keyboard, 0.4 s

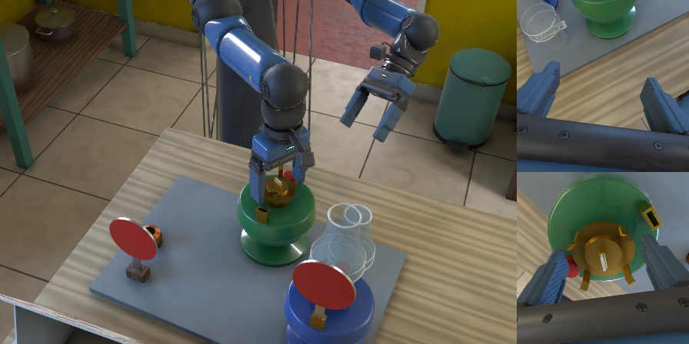R 62 866 905, 0 100 0, -81 0 -58, 86. L 238 855 1066, -49 66 -56, -52 30 80, 94. Base. Camera 1040, 2 68 73, 100 -3 0

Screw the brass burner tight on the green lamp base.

R> r2 q28
